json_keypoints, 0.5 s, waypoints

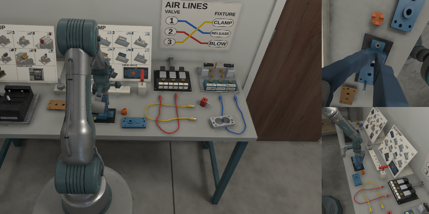R 496 139 914, -2 -1 -100, -95 -30 2, 16. Camera -329 -312 1928, 66 14 -73, 27 -96 6
{"arm": {"points": [497.9, 140.1, 1034.0, 513.1, 144.6, 913.7, 478.9, 133.9, 914.4]}}

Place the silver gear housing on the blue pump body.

{"arm": {"points": [497.0, 139.3, 1051.8, 512.5, 143.8, 931.5, 478.0, 133.0, 932.1]}}
